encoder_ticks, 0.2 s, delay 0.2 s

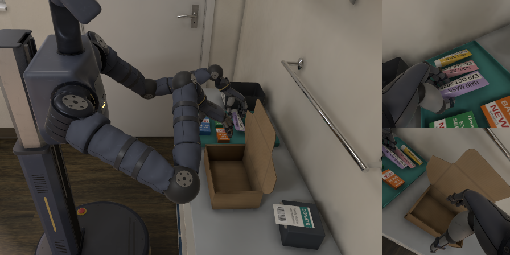R joints 68 31 -59 125 45 -108 72, 483 -88 980, 0 0 -100, 100 0 0, 96, tips 15 -12 123, 21 106 124, 4 106 125, -13 107 122, -28 104 102. L joints 39 20 -14 78 37 -72 15, 676 214 831, -1 -32 -95, -100 3 0, 31, tips 15 -24 124, 21 -71 125, 4 -70 125, -12 -67 122, -28 -67 109. Torso joints 642. Base. Camera 257 -911 1611, 15 79 -59, 99 -14 6
2821,2405,1373,3466,2559,814,2863,96,15,-12,123,21,106,124,4,106,125,-13,107,122,-28,104,102,2490,2276,1884,2932,2468,1228,2214,31,15,-24,124,21,-71,125,4,-70,125,-12,-67,122,-28,-67,109,642,0,0,2048

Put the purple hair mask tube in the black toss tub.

2821,2405,1373,3466,2559,814,2863,96,15,-12,123,21,106,124,4,106,125,-13,107,122,-28,104,102,2504,2286,1899,3020,2316,1160,2415,16,15,-36,122,21,-63,123,4,-68,125,-12,-66,122,-28,-67,109,642,0,0,2048
